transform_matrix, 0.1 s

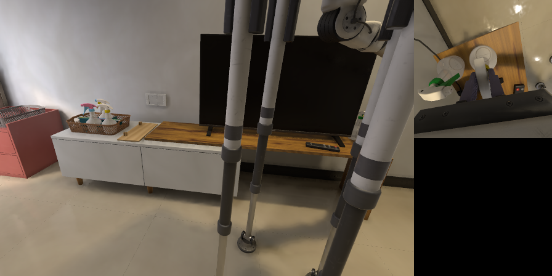R 842 -223 601, 1 0 -100, -94 -34 -1, 23. Base. Camera -626 -88 905, 76 53 -38, 58 -81 3
matrix: 0.345 -0.939 0.006 0.842 -0.939 -0.345 0.005 -0.223 -0.002 -0.007 -1.000 0.601; gripper: 0.023
base: 0.000 0.000 0.000

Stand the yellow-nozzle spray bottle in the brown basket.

matrix: 0.345 -0.939 0.006 0.842 -0.939 -0.345 0.004 -0.223 -0.002 -0.007 -1.000 0.601; gripper: 0.000
